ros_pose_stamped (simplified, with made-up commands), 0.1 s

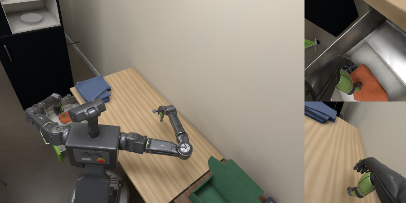R 373 -418 990, -1 0 -100, 99 17 -1, 57, tips 15 10 125, 21 83 125, 4 83 125, -12 84 121, -27 86 109. L 512 399 715, -39 -30 -87, -69 -53 49, 38, tips 15 -20 125, 21 -73 125, 4 -73 125, -13 -74 122, -28 -76 110. Base. Camera -652 -202 2217, 69 -9 -72, 2 -99 14
right_pose: {position: {x: 0.3731, y: -0.4182, z: 0.9899}, orientation: {x: -0.644, y: -0.765, z: 0.003, w: 0.001}}
right_gripper: {position: 0.0574}
right_thumb: {thumb_x: 0.0150, thumb_y: 0.0105, thumb_z: 0.1247}
right_index: {index_x: 0.0210, index_y: 0.0828, index_z: 0.1253}
right_middle: {middle_x: 0.0038, middle_y: 0.0829, middle_z: 0.1250}
right_ring: {ring_x: -0.0122, ring_y: 0.0836, ring_z: 0.1213}
right_little: {little_x: -0.0274, little_y: 0.0857, little_z: 0.1089}
left_pose: {position: {x: 0.5118, y: 0.3992, z: 0.7146}, orientation: {x: 0.868, y: -0.427, z: -0.110, w: 0.229}}
left_gripper: {position: 0.0378}
left_thumb: {thumb_x: 0.0150, thumb_y: -0.0202, thumb_z: 0.1245}
left_index: {index_x: 0.0214, index_y: -0.0729, index_z: 0.1251}
left_middle: {middle_x: 0.0041, middle_y: -0.0731, middle_z: 0.1253}
left_ring: {ring_x: -0.0126, ring_y: -0.0736, ring_z: 0.1215}
left_little: {little_x: -0.0277, little_y: -0.0759, little_z: 0.1097}
base: {forward: 0.0000, left: 0.0000, turn_left: 0.000}

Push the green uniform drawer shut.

right_pose: {position: {x: 0.3732, y: -0.4182, z: 0.9899}, orientation: {x: -0.644, y: -0.765, z: 0.003, w: 0.001}}
right_gripper: {position: 0.0573}
right_thumb: {thumb_x: 0.0153, thumb_y: 0.0099, thumb_z: 0.1243}
right_middle: {middle_x: 0.0038, middle_y: 0.0830, middle_z: 0.1250}
right_ring: {ring_x: -0.0122, ring_y: 0.0837, ring_z: 0.1213}
left_pose: {position: {x: 0.5134, y: 0.4006, z: 0.7196}, orientation: {x: 0.868, y: -0.427, z: -0.110, w: 0.229}}
left_gripper: {position: 0.0376}
left_thumb: {thumb_x: 0.0148, thumb_y: -0.0203, thumb_z: 0.1245}
left_index: {index_x: 0.0215, index_y: -0.0729, index_z: 0.1250}
left_middle: {middle_x: 0.0041, middle_y: -0.0729, middle_z: 0.1253}
left_ring: {ring_x: -0.0125, ring_y: -0.0737, ring_z: 0.1213}
left_little: {little_x: -0.0276, little_y: -0.0757, little_z: 0.1097}
